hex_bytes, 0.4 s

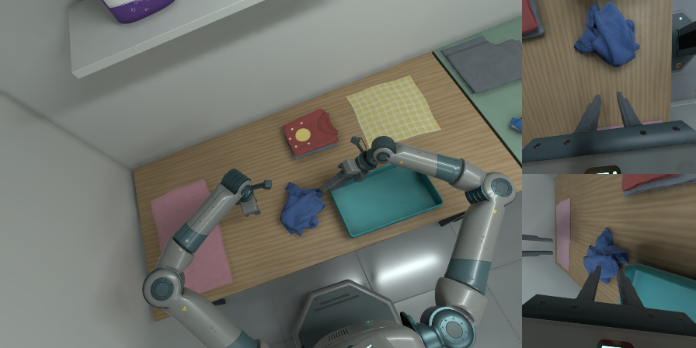R 43 1097 368, -67 71 -21, 68 71 21, 38. L -234 1043 294, 0 100 0, 30 0 -95, 38. Base. Camera 1207, -19 91 37, 98 20 0

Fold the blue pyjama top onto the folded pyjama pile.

83C7BF8677308DFAB2B3E800800800800800800B40800800800
